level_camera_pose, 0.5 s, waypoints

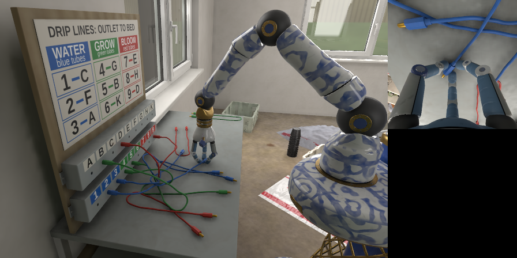R 42 515 867, 0 100 -1, -80 1 60, 17, tips 0 -17 147, 14 8 146, -14 8 146. Base. Camera 529, 0 40 92, 100 0 0
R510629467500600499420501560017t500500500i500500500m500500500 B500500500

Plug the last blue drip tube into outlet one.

R510630467500600500420500560003t500523487i473485481m526485482
